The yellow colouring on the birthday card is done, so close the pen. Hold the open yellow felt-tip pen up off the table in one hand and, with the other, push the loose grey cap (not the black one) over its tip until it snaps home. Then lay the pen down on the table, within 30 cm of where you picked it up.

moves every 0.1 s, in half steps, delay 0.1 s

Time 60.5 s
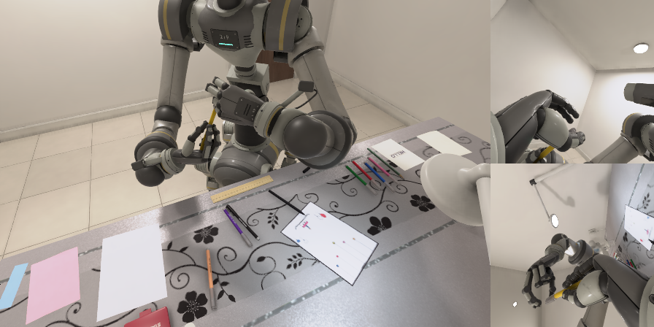C543 R480579365545417533585529456001t512531605i520543605m505547605r491535551l482534546e433620440 L491558372464518592585548524022t513478604i520443605m505443605r492466555l482467550e564604390

L521496514
L517510509
L513516507
L504518502
L498516497
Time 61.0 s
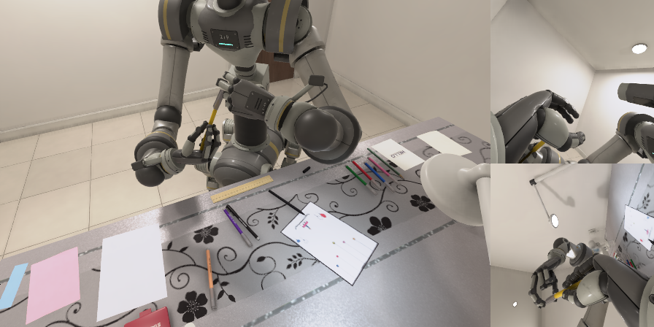C543 R480579365545417533585529456001t512531605i520543605m505547605r491535551l482534546e433620440 L495558375464518591584548524022t513478604i520443605m505443605r492466555l482467550e568605393

L493514495
L492512496
L487508500
L483504504
Ri499498499 L481504502
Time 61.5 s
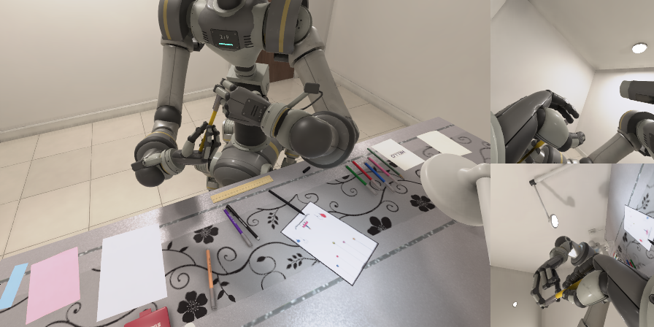C543 R479579365545417533585529456001t512531605i520543605m505546605r491535551l482534546e433620440 L492561375464518592584548524022t513478604i520443605m505443605r492466555l482467550e567606393

Rt500505498l500500499 L483506501
Rr500500499 L488512497
L491520492
L496522488m499499500
L501518489
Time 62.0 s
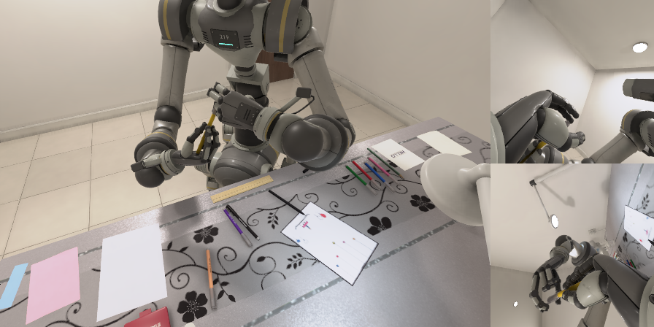C543 R479579365544417533585528456001t512531604i519542605m505546605r491535550l482534546e433620440 L490564374464518592584548524022t513478604i520443605m505443605r492466555l482467550e565607393

Rt500504499 L507510492
Ri500499500 L506506495e510494500
Rr500500501 L505502496e509494498
hold
hold
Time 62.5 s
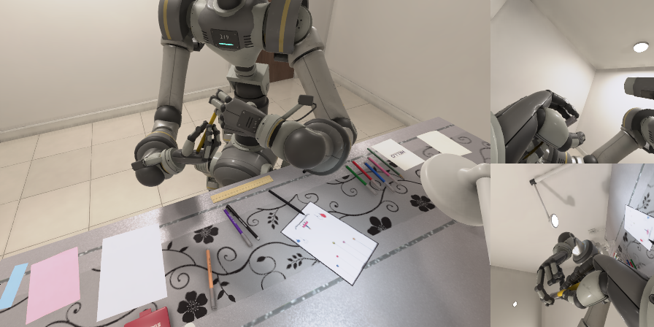C543 R480579365545417533585529456001t512531604i520542605m505547605r491535551l482534545e433620440 L491566372464518592584548524022t513478604i520443605m505443605r492466555l482467550e566607393

hold
L500492503500502503500
L501484504501502507500
L507478505500504510500
L514476504500504510500
L519482505499504508500
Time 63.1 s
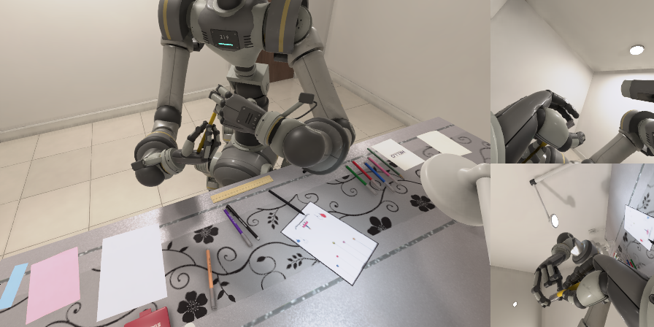C543 R480579365545417533585529456001t512531604i520542605m505547605r491535551l482534545e433620440 L492562373465516592582552522022t513478604i520443605m505443605r492466555l482467550e564607393

L522492505501504507500
L521502501
L515510496
L506512495
L496512495
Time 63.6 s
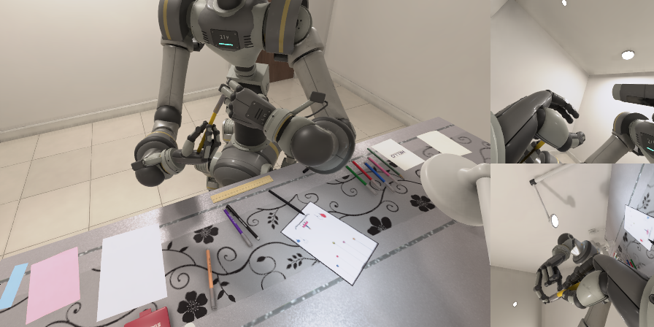C543 R480579365545417533585529456001t512531604i520542605m505547605r491535551l482534545e433620440 L496562373466514593581556521022t513478604i520443605m505443605r492466555l482467550e566608394

L492512496
L492510496
L493508498
L490508497
Rt499505499 L490508497500500500500
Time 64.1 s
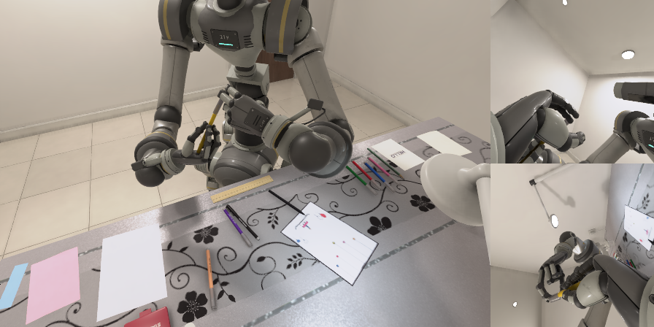C543 R480579365545417533585529456001t512531604i519542605m505546605r491535551l482534545e433620440 L495564372466514593580556521022t513478604i520443605m505443605r492466555l482467550e564608394

Rt499506498 L490508497m500501500
Rr500500499
hold
Lm499500500
hold
L498502501
L499488506496498498500m498500500
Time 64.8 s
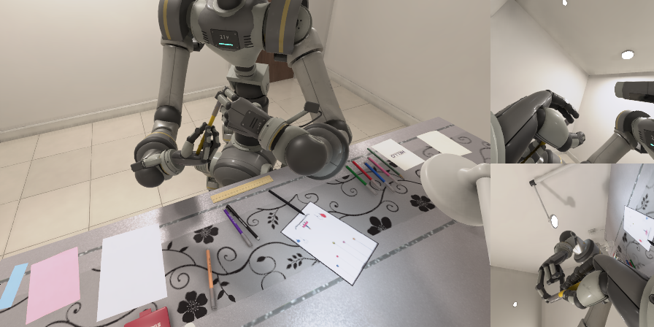C543 R479580365545417532585529456000t512531604i519542605m505546605r491535550l482534545e433620440 L494565372466514593580556520022t513478604i520443605m506444605r492466555l482467550e563609394

L497476510496496498500
L484482500496498498500
Rt500504499 L472498487
L468520479500500500500m501500500
L473536483
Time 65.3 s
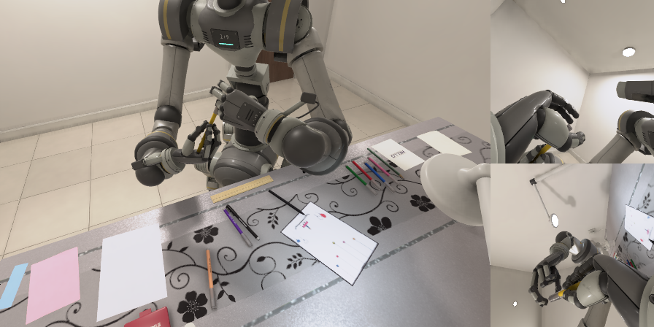C543 R480579365545417533585528456000t512531604i520542605m505547605r491535550l482534545e433620440 L491562372465517592580556520022t513478604i520443605m504444605r492466555l482467550e561607392

Rr500500501 L480534488
L484528490
L489516493
hold
hold
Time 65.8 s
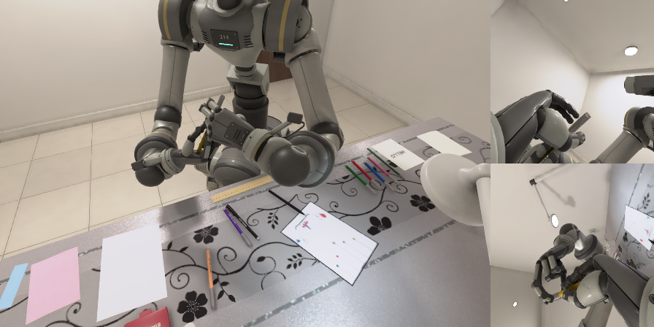C543 R480579365545417533585529456001t512531604i520542605m505547605r491535551l482534545e433620440 L486569368465517592580556520022t513478604i520443605m505444605r492466555l482467550e557609392

hold
L502500499502500499500t500497500i500503500m500503500
L500500497504502499500t500496500i500505500m500505500
L499502498504502499500i500505500
Lt500496500i500505500m500505500
Li500505500m500505500
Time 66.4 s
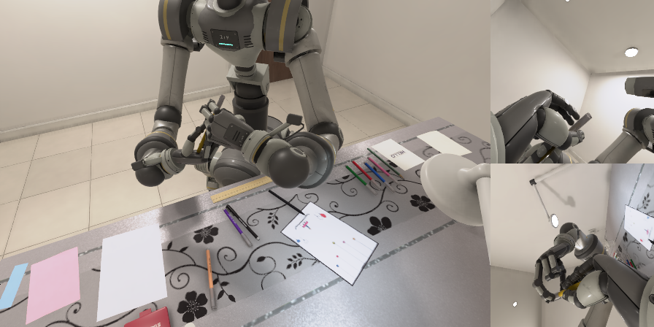C543 R480579365545417533585529456001t512531604i520542605m505547605r491535551l482534545e433620440 L485569368466515593581555520015t513475604i520447605m505448605r492466555l482467550e556609391

Lt499497500i500505500m500505500
Lt499497500i500506500m500505500
Lt500501500i500506500m500500499
Lt501496499i499502499m500502499
Lt501495499r500500498l500500498
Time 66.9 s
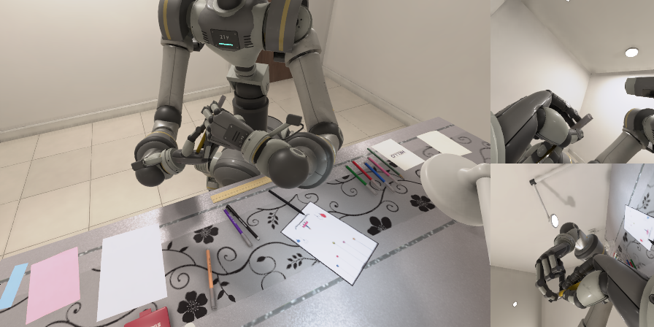C543 R480579365545417533585529456001t512531604i519542605m505547605r491535551l482534545e433620440 L485569368466515593581555521008t512473605i521453606m506452606r492466555l482467550e556609391

Lt501492498i499502498m500504499
Lr500500497
Lt500495499l500499498
hold
hold
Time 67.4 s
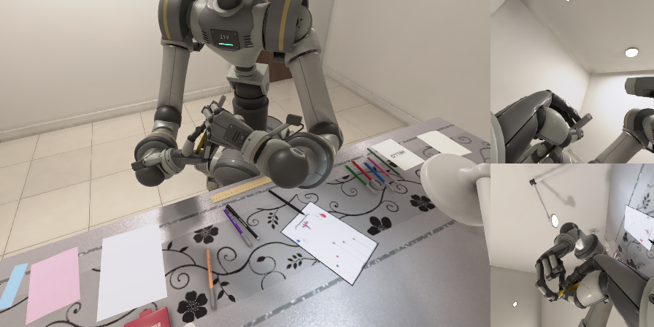C543 R480579365545417533585529456001t512531604i520542605m505547605r491535551l482534545e433620440 L485569368466515593581555521007t513472604i520453605m506453605r492466552l482467548e556609391

L500498500m499503499r499499499
L503496500
hold
L501498502
L501498502
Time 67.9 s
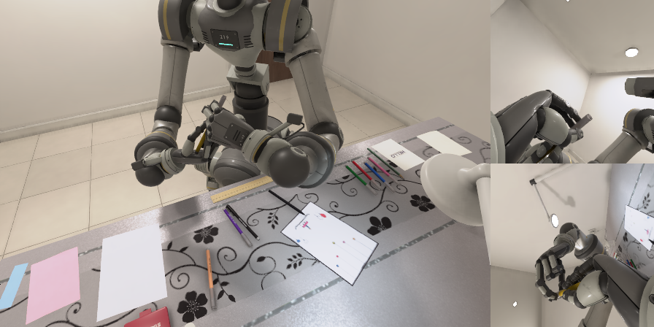C543 R480579365545417533585529456001t512531604i520542605m505547606r491535551l482534545e433620440 L486569368466515593581555521007t512473605i520453605m505453606r491465551l482466547e557609391

hold
hold
hold
Rt500502500i500500499m500498500 Lt502494499i499502500
Rt500499500i500499500m500499500
Ri500501500m500501500
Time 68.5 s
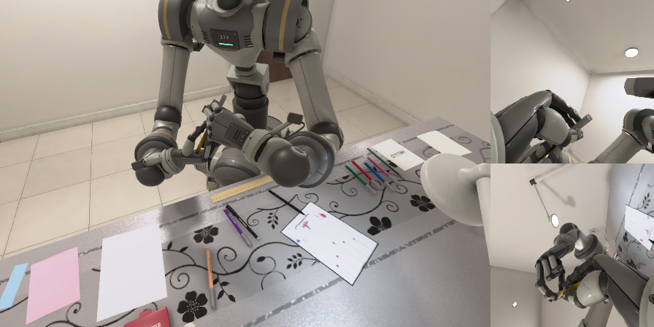C543 R480579365545417533585529456002t512531605i520542605m505548606r491535551l482534545e433620440 L486569368466515593581555521007t512472605i520453606m505453606r491465551l482466547e557609391

hold
Rt500499500i500502500m500501499
Rt500498500i500502500m500501499
Rt500495500i500506500m500505499
Rt500492500i500512500m500508500r500500502l500500501
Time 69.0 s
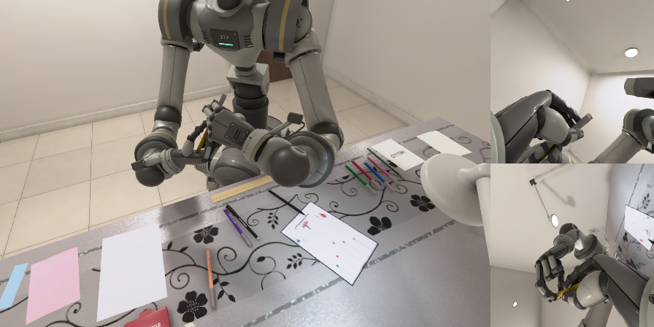C543 R480579365545417533585529456005t512529604i520544605m505549605r491535551l482534545e433620440 L486569368466515593581555521007t513472605i520453606m505453606r491465551l482466547e557609391

Rt501490500i500514500m500509500l500500502
Rt501493500r500500503l500500502
Rt501497500l500500502
hold
R499502498r500500501l500500501 L501496502
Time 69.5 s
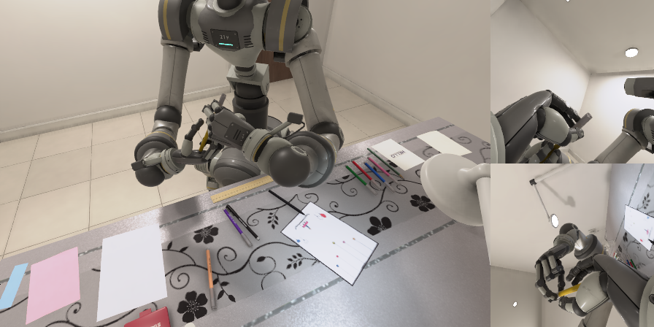C543 R480579365545417533585529456027t513520604i520558605m505559605r491534554l481534548e433620440 L486569368466515593581555521007t513472605i520452606m505453606r491465551l482466547e557609391

R496508498l501500501 L505490503
R491514495r500500501 L513478507
R485524491 L520466512
R481530489r500499501l500500501 L525456516503500500500e527488499
R481532489 L529450518t499494498
